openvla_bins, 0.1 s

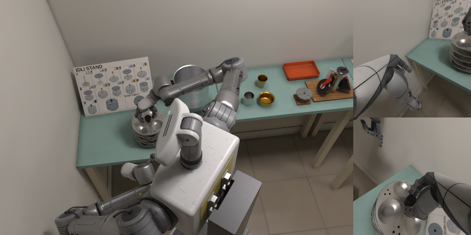R -150 2 1727, 6 57 82, -95 27 -12, 42, tips 14 22 134, 26 80 136, 7 80 136, -11 44 71. L -198 261 1575, 13 36 92, 94 25 -23, 61, tips 10 1 134, 16 -103 136, 7 -47 80, -11 -44 71. Base. Camera 1564, -5 -59 -81

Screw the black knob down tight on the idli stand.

128 128 128 127 105 97 105 128 128 128 128 128 128 128 128 128 128 128 128 128 128 128 128 128 128 149 128 128 128 128 128 128 128 128 128 128 128 128 128 128 128
